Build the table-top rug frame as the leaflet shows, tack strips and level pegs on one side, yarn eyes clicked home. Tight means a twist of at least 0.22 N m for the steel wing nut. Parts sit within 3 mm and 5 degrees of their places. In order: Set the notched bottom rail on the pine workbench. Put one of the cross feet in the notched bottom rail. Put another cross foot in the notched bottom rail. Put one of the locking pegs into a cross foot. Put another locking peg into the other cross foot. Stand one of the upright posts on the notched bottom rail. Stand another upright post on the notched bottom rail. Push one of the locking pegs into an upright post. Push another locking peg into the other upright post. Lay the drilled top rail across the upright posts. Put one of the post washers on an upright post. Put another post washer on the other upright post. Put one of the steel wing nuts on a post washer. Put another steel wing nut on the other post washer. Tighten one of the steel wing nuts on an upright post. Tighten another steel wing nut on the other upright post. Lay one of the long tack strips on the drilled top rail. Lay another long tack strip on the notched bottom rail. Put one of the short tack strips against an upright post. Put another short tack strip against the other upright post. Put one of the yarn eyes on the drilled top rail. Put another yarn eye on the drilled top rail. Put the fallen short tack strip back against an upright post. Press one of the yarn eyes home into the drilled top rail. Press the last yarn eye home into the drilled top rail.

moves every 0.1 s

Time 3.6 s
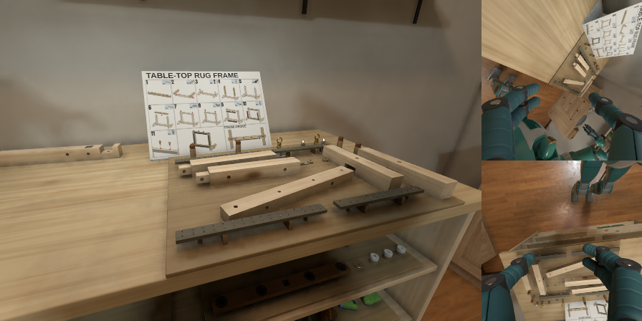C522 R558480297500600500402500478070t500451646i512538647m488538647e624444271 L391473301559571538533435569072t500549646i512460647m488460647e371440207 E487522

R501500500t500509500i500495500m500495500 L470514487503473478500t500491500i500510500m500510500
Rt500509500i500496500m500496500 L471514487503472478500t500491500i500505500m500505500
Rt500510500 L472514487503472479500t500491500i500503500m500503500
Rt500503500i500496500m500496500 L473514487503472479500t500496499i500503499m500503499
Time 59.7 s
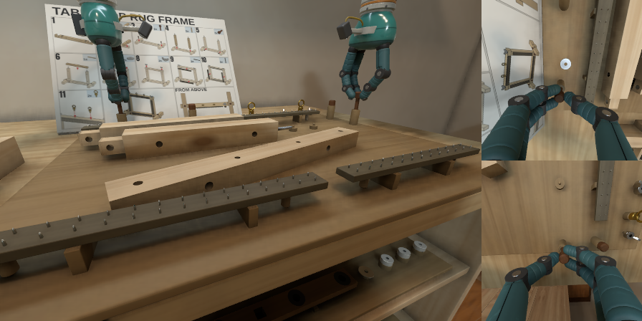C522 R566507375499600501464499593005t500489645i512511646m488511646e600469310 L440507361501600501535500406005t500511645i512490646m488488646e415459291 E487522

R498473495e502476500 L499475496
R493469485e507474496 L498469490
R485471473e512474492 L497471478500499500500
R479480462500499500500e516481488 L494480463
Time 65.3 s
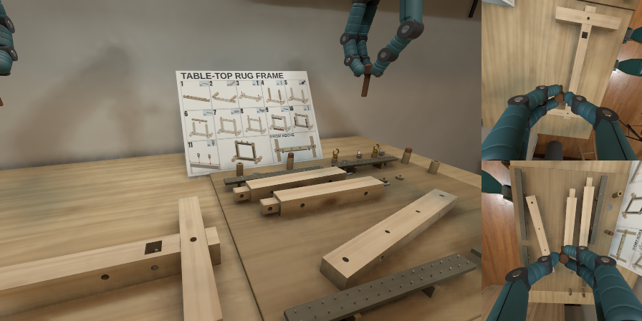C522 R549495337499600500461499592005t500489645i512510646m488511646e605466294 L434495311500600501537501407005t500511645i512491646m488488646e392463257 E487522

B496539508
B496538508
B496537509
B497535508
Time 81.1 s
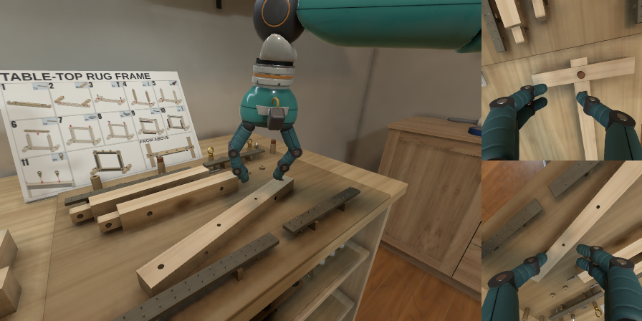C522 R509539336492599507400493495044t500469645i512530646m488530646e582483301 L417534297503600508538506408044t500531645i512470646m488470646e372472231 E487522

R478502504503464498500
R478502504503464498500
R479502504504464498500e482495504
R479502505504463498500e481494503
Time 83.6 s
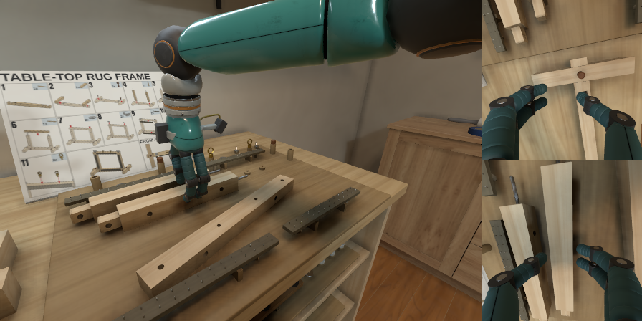C522 R472550343490599510558514420044t500469645i512530646m488530646e543484301 L417534297503600508538506408044t500531645i512470646m488470646e372472231 E487522

R500509500
R500505500e501499501
Re501497501
hold
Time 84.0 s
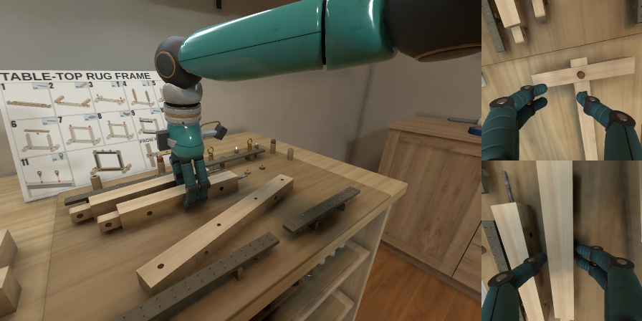C522 R472553343490599510558514419044t500469645i512530646m488530646e542484301 L417534297503600508538506408044t500531645i512470646m488470646e372472231 E487522

hold
Rt500504500i500496500m500496500
Rt500512500i500489500m500488500
Ri500489500
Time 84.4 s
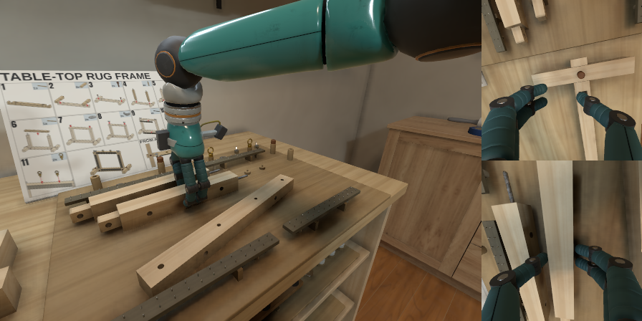C522 R472553343490599510558514419036t500473645i512526646m488526647e542484301 L417534297503600508538506408044t500531645i512470646m488470646e372472231 E487522

Rt500505498i500497499m500496499
Rt500522490i500485494m500484494
Rt500538478i500471487m500471486
Rt500543472i500465483m500464482
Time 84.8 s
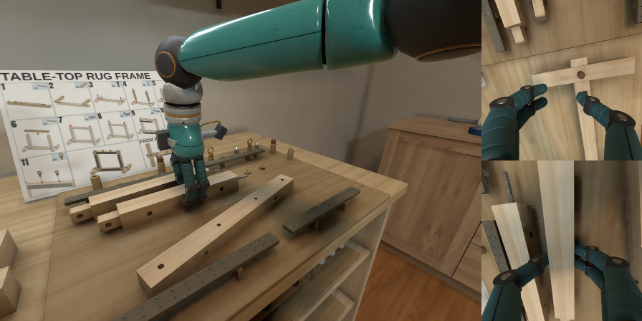C522 R472553343490599510558514419030t500477644i512524646m488524646e543484301 L417534297503600508538506408044t500531645i512470646m488470646e372472231 E487522

R500496500t500542473
R500492500t500542474i500463483m500462482
R500481500i500463482
R501473500501499502500
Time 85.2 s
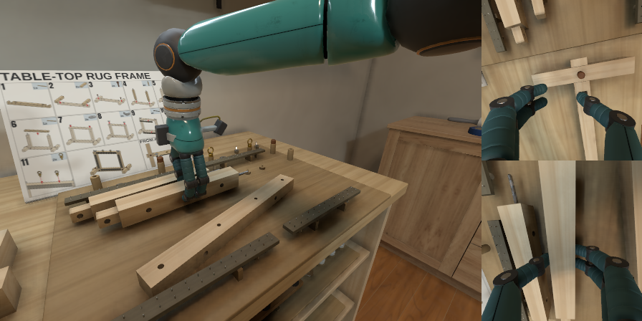C522 R472550343490599510558514419029t500478644i512524646m488524646e543482301 L417534297503600508538506408044t500531645i512470646m488470646e372472231 E487522

R505471499507498507500
R509475496512498512500
R513478495516497516500
R514481494521496519500
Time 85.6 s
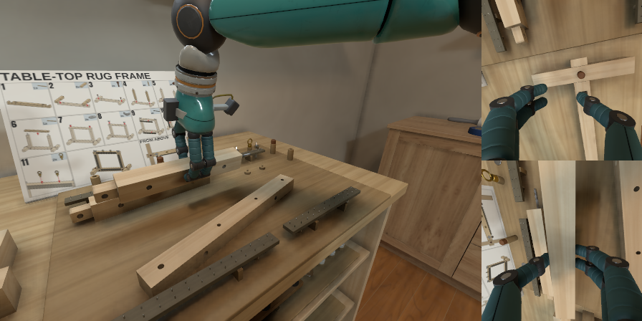C522 R475538343478595522557531424029t500478644i512524646m488524646e562479304 L417534297503600508538506408044t500531645i512470646m488470646e372472231 E487522

R515485491524495521500 L503501504500499500500
R514486489526493522500 L512503516500498501500
R514486490527492520500 L522504529501496502500
R514485491528491519500 L531506540501494502500
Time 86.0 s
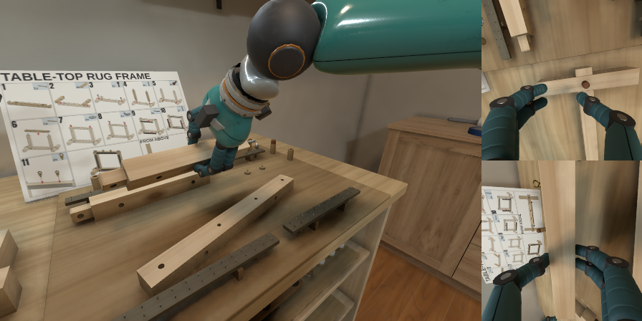C522 R482530340446565554543576452029t500478644i512524646m488524646e588487299 L422535303501600508541507409044t500531645i512470646m488470646e376475238 E487522

R514484492529491518500 L535507545501493502500
R514485493530491516500 L537507547502493502500
R514485493532490514500 L537507548502493502500
R513485493533490512500e522553454 L536507548502493502500
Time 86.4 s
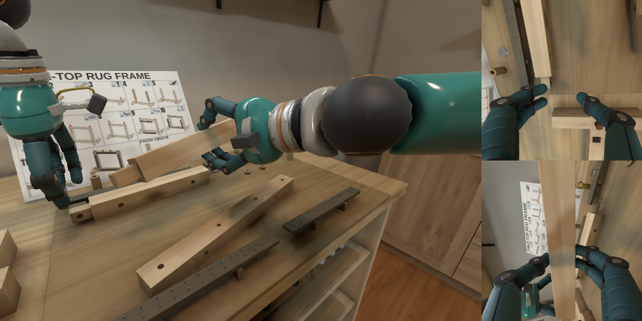C522 R487522337426522564525597496029t500478644i512524646m488524646e604504285 L438538323498600509550509414044t500531645i512470646m488470646e394480258 E487522

R513486494532490510500e512559448 L535507546502493502500
R511487494529490508500e498561445 L532506542502494502500
R510489495526490505500t500541475m500462480e480565442 L529506538502494502500
R511490497526490503500e463561445 L525505534502495501500
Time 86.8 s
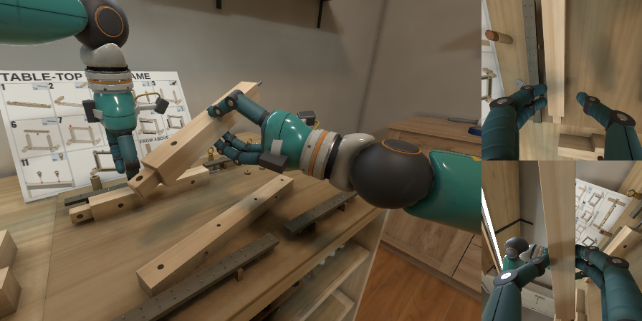C522 R492516334418488556512592536029t500478644i512524646m488524646e603529262 L451541340494599510557511418044t500531645i512470646m488470646e416481272 E487522

R513490498527489502500e457546460 L521505529502496501500
R513484497529487502500e460527482 L516503521501497501500
R513482496530486501500e471509504 L508501510
R514482496531484499500
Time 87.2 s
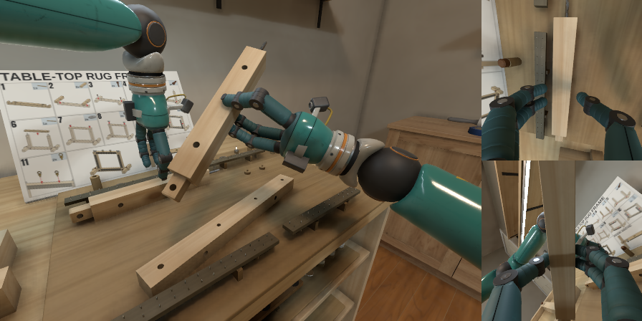C522 R499510333410466527498566575029t500478644i512524646m488524646e588542253 L459542351492599510561513422044t500531645i512470646m488470646e432480277 E487522

R514481496531482496500 L499500500501500500500
R515480496529481494500
R515479497528481491500
R514480497525482490500
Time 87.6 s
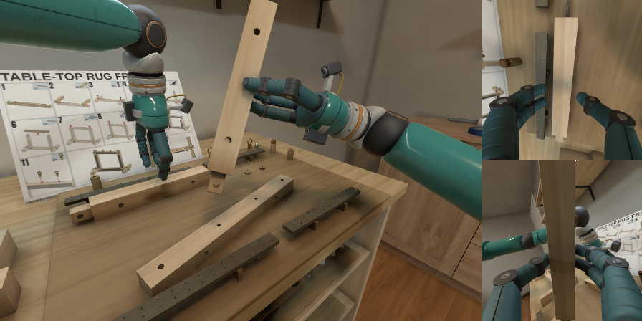C522 R505502330405471487479528594029t500478644i512524646m488524646e588532269 L459542351492599511561514422044t500531645i512470646m488470646e431480277 E487522

R511484497520484491500
R507489497513489493500
R503494499506495496500
L500500500
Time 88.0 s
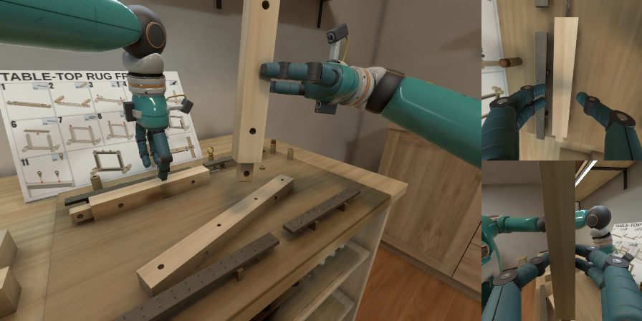C522 R509497328407485467465511593029t500478644i512524646m488524646e589522280 L459543351492599511561514422044t500531645i512470646m488470646e431480277 E487522

R500500500
hold
L500503500
L500511500
L500518501
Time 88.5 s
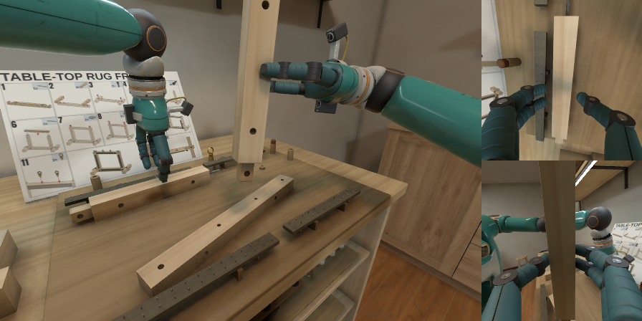C522 R509497328407486467465510593029t500478644i512524646m488524646e589522280 L459544351492599511561514422044t500531645i512470646m488470646e432481277 E487522

L500519501
L500515500
L501512500
Rt500540476i500462481m500461480 L500507500
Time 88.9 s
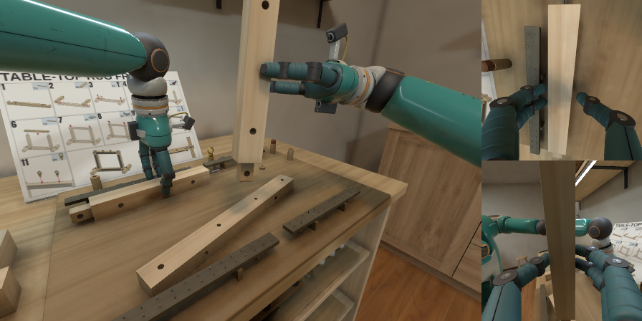C522 R509497328407486467465511593029t500478644i512524646m488524646e589522280 L459551351492599511561514422044t500531645i512470646m488470646e434485276 E487522

L500503500
hold
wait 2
Lt500493500i500507500m500507500
Lt500488500i500512500m500511500
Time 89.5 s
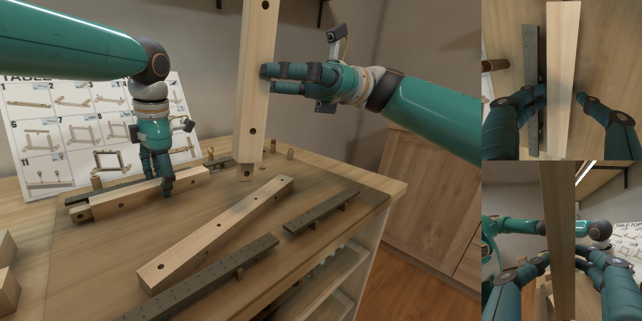C522 R509497328407486467465511593029t500478644i512524646m488524646e589522280 L459552351492599511561514422042t500530645i512471646m488471646e434485276 E487522

Lt500495500i500503500m500502500
Lt500486494i500510496m500510496
Lt500469483i500523490m500524490
Lt500459473i500534484m500534484
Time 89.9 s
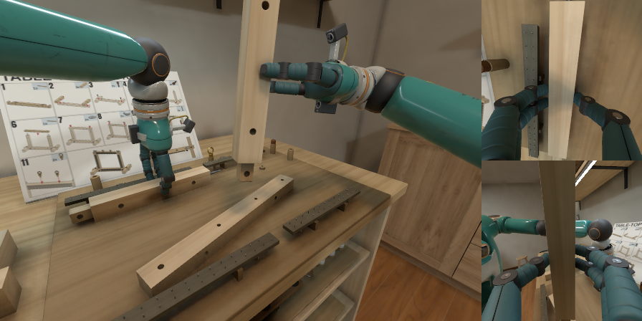C522 R509497328407486467465511593029t500478644i512524646m488524646e589522280 L459553351492599511561514422031t500524645i512476646m488476646e434485276 E487522

L500497500t500460475i500533485
L500494500t500459474i500537483m500537483
L500487500
L500478500
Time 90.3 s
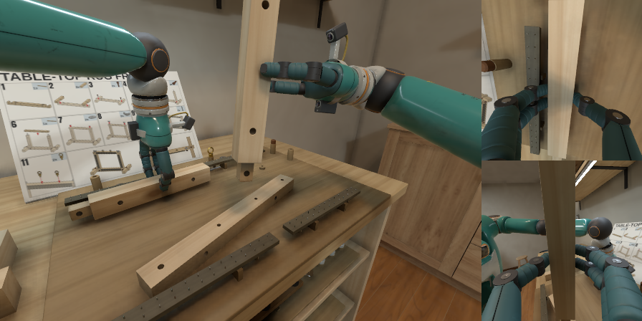C522 R509497328407486467465511593029t500478644i512524646m488524646e589522280 L459550351492599511561514422029t500522644i512476646m488476645e433484276 E487522

L497468499502501496500e480484499
L493458498505502488500e459484493
L488453497508503480500e445490484
L485453495510504473500
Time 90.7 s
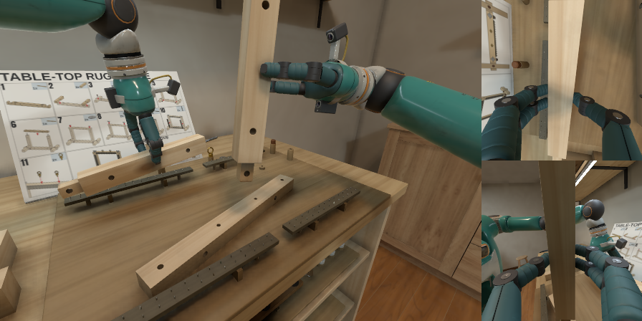C522 R509497328407486467465511593029t500478644i512524646m488524646e589522280 L457533351509598518561509421029t500522644i512476646m488476645e418478273 E487522

L483452495512504469500
L482451496513504467500
L483454496512505469500
L486463497510504475500
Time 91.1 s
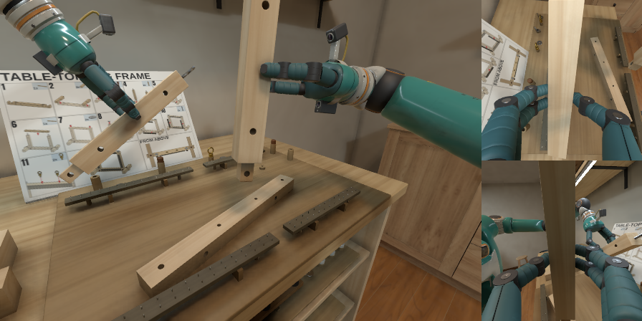C522 R509497328407486467465511593029t500478644i512524646m488524646e589522280 L450512349552579533557496418029t500522644i512476646m488476645e397483261 E487522

L491475499507502483500
L496488500504501492500
Rt500540477m500461479 L499497500
hold
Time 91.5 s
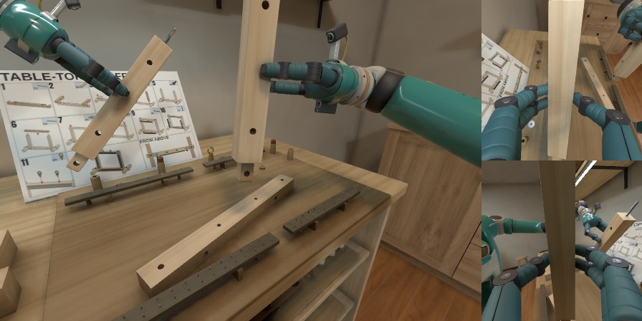C522 R509497328407486467465511593029t500478644i512524646m488524646e589522280 L448505349565567537554494416029t500522644i512476646m488476645e394486257 E487522

hold
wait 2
L501501499
hold
hold
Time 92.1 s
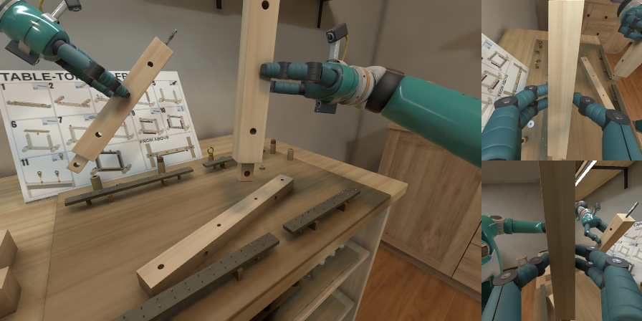C522 R509497328407486467465511593029t500478644i512524646m488524646e589522280 L448505349564567537554494416029t500522644i512476646m488476645e394486257 E487522

hold
B500501501
B499504503
B499508507
B498513511
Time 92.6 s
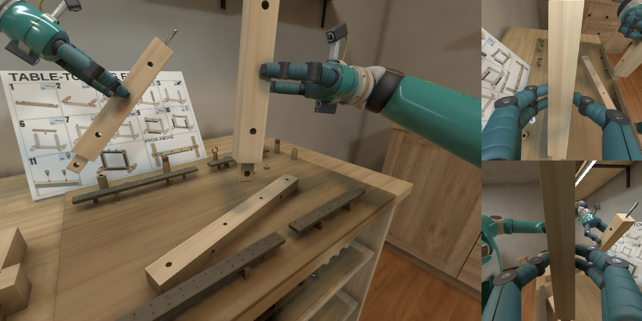C522 R509497328407486467465511593029t500478644i512524646m488524646e590522279 L448505349564567537554494416029t500522644i512476646m488476645e394486258 E487522

B497517514
B496521517
B496524521
B495528524
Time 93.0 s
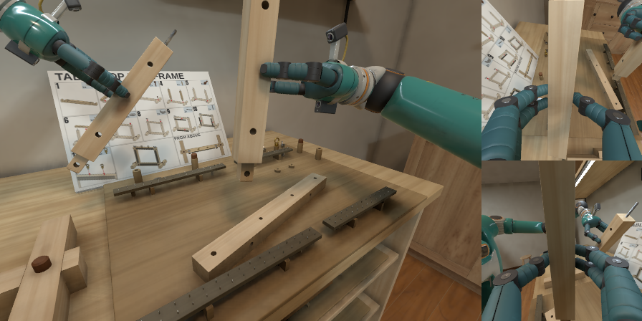C522 R509497328407486467465511593029t500478644i512524646m488524646e589522280 L448505349564567537554494416029t500522644i512476646m488476645e393486257 E487522

B494531526
B494533528
B494534530
B493536531
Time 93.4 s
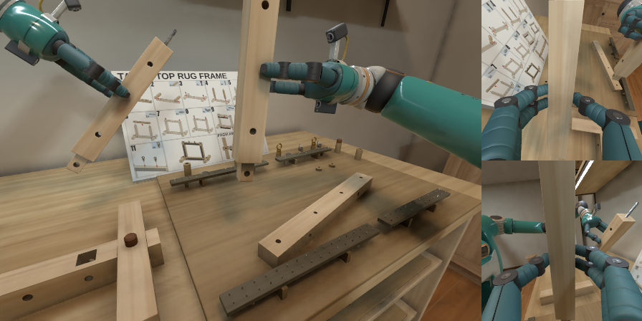C522 R508497328407486467465511593029t500478644i512524646m488524646e592522279 L448505349564567537554494416029t500522644i512476646m488476645e396486259 E487522

Rt500540478 B493537532
Lt500460475i500537482m500537482 B493537532
B493537532
B493536531
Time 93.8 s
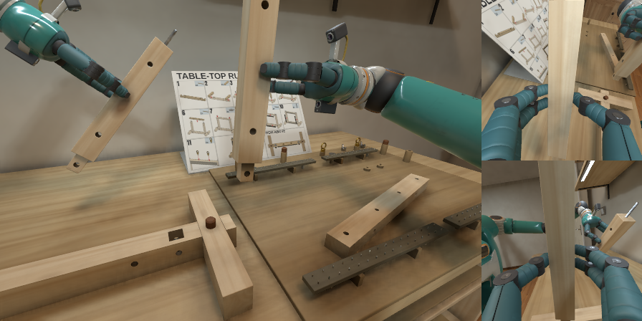C522 R508497328407486467465511593029t500477644i512524646m488524646e592522279 L448505349564567537554494416029t500522644i512476645m488476645e396486259 E487522

B494535530
B494533529
B494531527
B495528524
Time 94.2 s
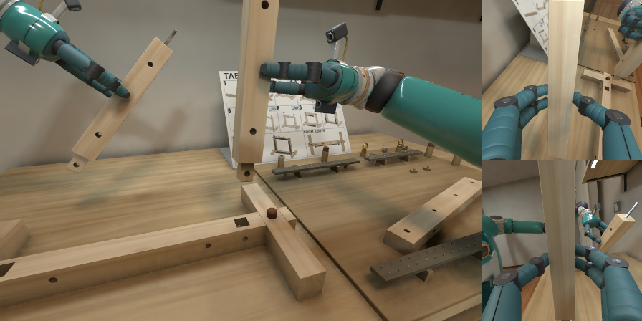C522 R508497328407486467465511593029t500477644i512524646m488524646e589522280 L448505349564567537554494416029t500522644i512476645m488476645e394486257 E487522

B496525521
R501500500 B496521518
B497518515
B498513511
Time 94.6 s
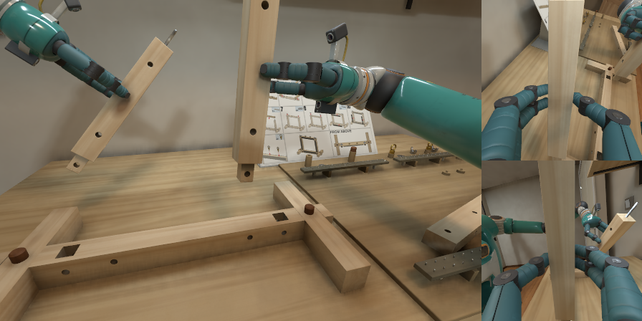C522 R509497328407486467465511593029t500477644i512524646m488524646e589522280 L448505349564567537554494416029t500522644i512476645m488476645e394486257 E487522

B499509508
hold
hold
hold
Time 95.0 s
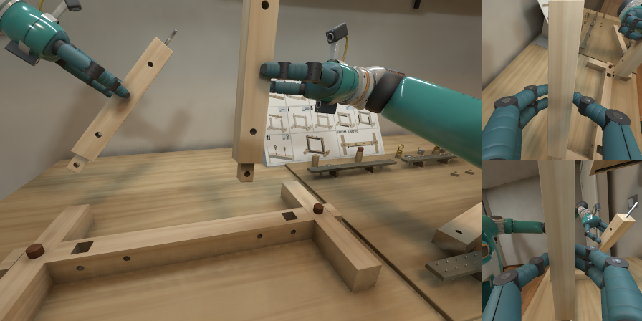C522 R509497328407486467465511593029t500477644i512524646m488524646e589522280 L448505349564567537554494416029t500522644i512476645m488476645e394486257 E487522

hold
hold
R501501500 L499500497501500499500
R511509500500501500500 L496503485503501492500
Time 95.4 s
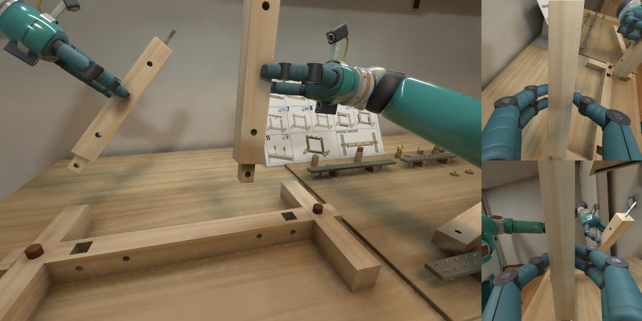C522 R509498328407486467465510593029t500477644i512524646m488524646e589522280 L448505348566565537554494416029t500522644i512476646m488476645e393486256 E487522

R521517499 L492506470506503483500
R527522499500502500500 L488509455510504475500
R529524499500502500500 L487510446512504470500
R529525499500502500500 L486512443512505468500
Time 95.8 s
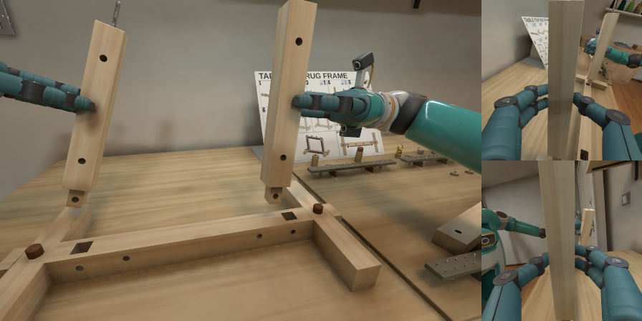C522 R521508328406486470468511594029t500477644i512524646m488524646e594524275 L443509328586530541546487412029t500522644i512476645m488476645e384505235 E487522

R525520500 L487511445513505468500
R515512500500501500500 L489509452511504472500
L491507463509503479500
L495503479505502488500
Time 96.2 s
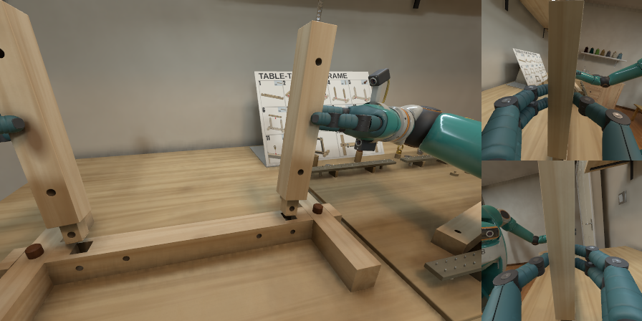C522 R527512328405486471470510595029t500477644i512524646m488524646e597525272 L438512309592492539537485408029t500522644i512476645m488476645e390526214 E487522

hold
L501500500500501499500t500460476
hold
R500500500
